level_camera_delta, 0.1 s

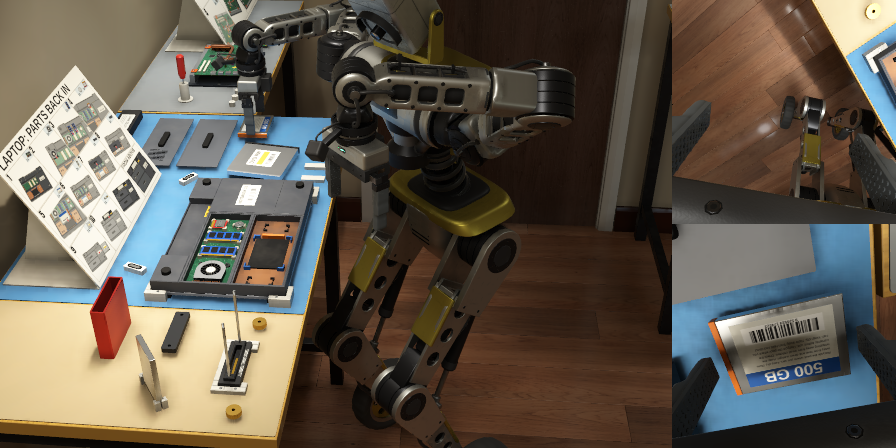R -229 1019 2018, 0 100 0, 11 0 99, 110. L 5 783 1242, 0 100 0, -57 0 82, 110. Base. Camera 1054, -2 55 83, 100 3 0

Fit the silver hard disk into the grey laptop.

R500507500500500500500 L500500500 B500500500
